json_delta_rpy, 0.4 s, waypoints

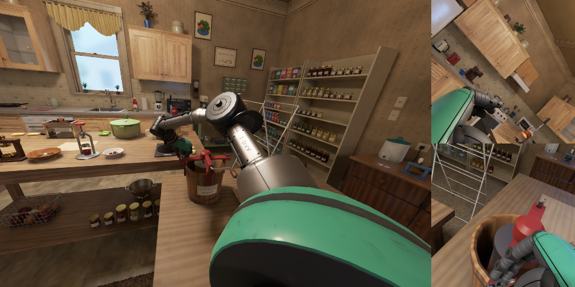R 545 -588 1060, 30 -23 -93, -60 -80 0, 11, tips 13 30 125, 24 54 125, 6 58 126, -10 43 55, -22 42 50. L 529 256 1245, 83 -54 9, -51 -82 -25, 96, tips 15 12 123, 21 -106 124, 4 -106 125, -13 -107 122, -28 -104 102. Base. Head -60 18. Camera 79 -80 1386, 45 -82 -35, -86 -50 7

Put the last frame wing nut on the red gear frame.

{"right": {"position": {"x": 3.3, "y": 0.1, "z": 15.1}, "rotation": {"roll": 3.1, "pitch": 4.8, "yaw": 30.5}, "grip": 0.21, "thumb": {"thumb_x": -0.3, "thumb_y": -4.9, "thumb_z": -0.2}, "index": {"index_x": -0.1, "index_y": 6.7, "index_z": -0.2}, "middle": {"middle_x": 0.0, "middle_y": 6.2, "middle_z": -0.3}, "ring": {"ring_x": -0.2, "ring_y": -0.6, "ring_z": 0.4}, "little": {"little_x": 0.6, "little_y": -0.5, "little_z": 0.5}}, "left": {"position": {"x": 0.4, "y": -1.0, "z": 0.0}, "rotation": {"roll": 0.1, "pitch": 0.1, "yaw": 0.0}}, "base": {"forward": 0.3, "left": -0.3, "turn_left": 0.0}, "head": {"pan": 0.1, "tilt": 0.0}}
